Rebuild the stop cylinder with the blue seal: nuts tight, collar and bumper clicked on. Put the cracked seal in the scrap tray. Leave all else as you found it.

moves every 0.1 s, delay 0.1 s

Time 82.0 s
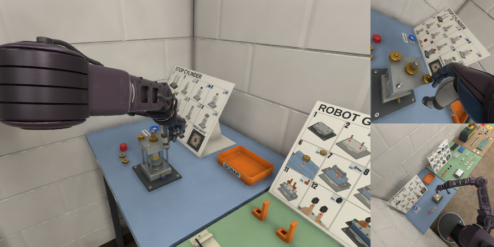C526 R487585390501600501530499595031t510520604i517566606m505560605r492534555l482532550e460518309

R478499525i506490499
R493499533i502486498
R511499524i500497500m502494499
R521501509i500501501m501498500
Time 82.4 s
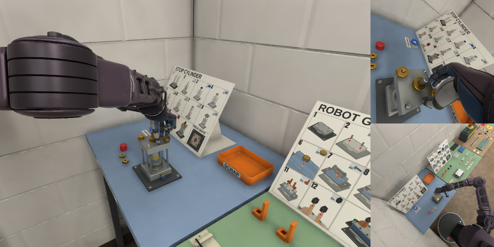C526 R481584398501600500529500596029t512518605i520558605m505561606r492534555l482532550e462517315

R522501496i500503501
R520500491m500501500
R511500487
R502500485t486505500e496497486
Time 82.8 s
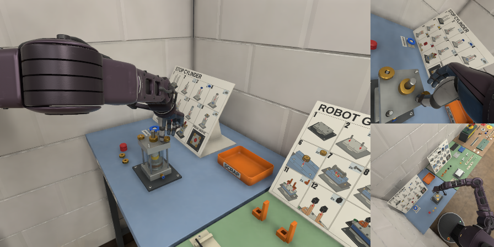C526 R487585399499600500529500596032t527514605i520560605m506560605r492534555l482532550e462519317

R493501491t484507499
R486500499t495503499
R487499503t499500500
R493498502t502499500
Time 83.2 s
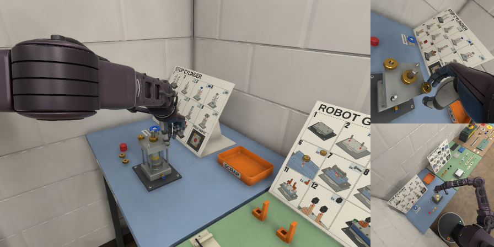C526 R486585395500600500529500596028t510520604i520560605m505561605r492534555l482532550e461518314

Rt502499500
hold
hold
Rt501505500i500494500m500495500
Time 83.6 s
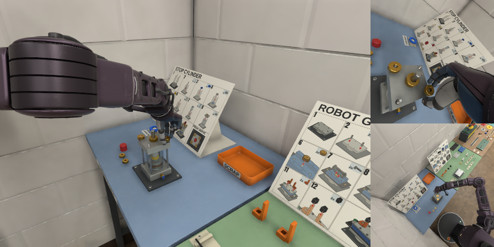C526 R485585396500600500529500596029t512519604i520560605m505561605r492534555l482532550e461518313

hold
Ri500494500m500495500
Rt500504500i500494500m500495500
Ri500494500m500495500
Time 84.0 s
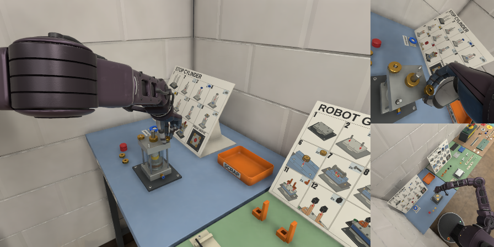C526 R485585396500600500529500596020t513523604i520554606m505556605r492534555l482532550e461518313

Rt500499500m500495500
Rt500503499m500498499
Rt501511497i498494498m500496498r500500499l501501499
Rt502519494i498491496m499493496r500500497l501500498
Rt502520493i498490496m499491496
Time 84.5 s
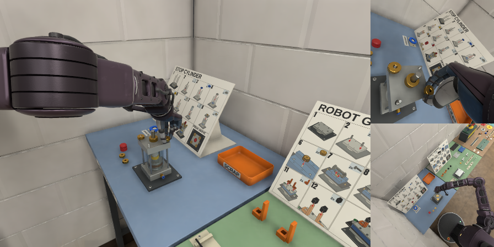C526 R485585396500600500529500596015t513523604i521551606m506552605r492534555l482533550e461518314

R499499501500496500500i498489496l500500498
R500498501500488500500m500491496r500500498l501500498
R500498501500482500500t501518494r500500498
R500497501500480500500r500500498l500500498
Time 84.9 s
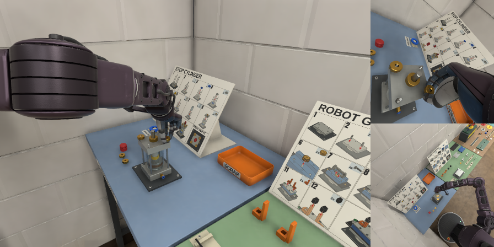C526 R485585396500600500522500597013t514525604i520551606m505552605r492534552l482533547e461519314

R499496501500480500500
R499496501500479500500t497519494m500493497r500500498l500500498
R498495501500480500500
R498494501500482500500t494519493r500500498l500501498
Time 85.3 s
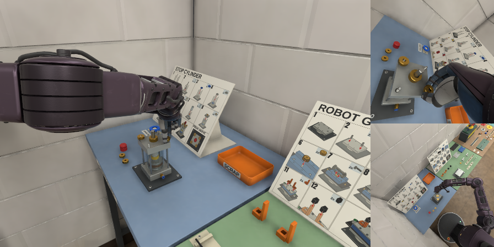C526 R485584396500600500495500600013t518525604i520552606m505550605r492534550l482533545e462523315

R498495501500487500500
R499497501500493500500
R500496500t502519494i498491497m499490496r500501499l500501499
R500495500
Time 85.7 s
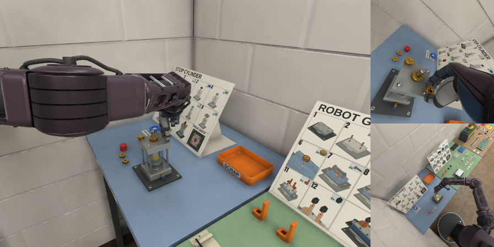C526 R485583396499600500477500597013t510525604i520550605m506553605r492534548l482534543e463525317

R499496500t505519494e499494499
hold
Rt504513496i499494498m499492497r499501499l500501500
hold
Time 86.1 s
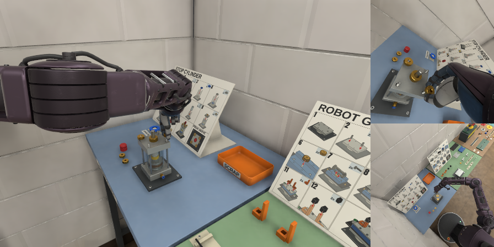C526 R485581396500600500477500597013t511525604i520550606m506553606r492535548l482535543e463523317

Rm499493497
R498497501t502512496r500501500
R497488502500501500500t502511497i499494498m500494498
R496478504500504500500t502510497m500495498
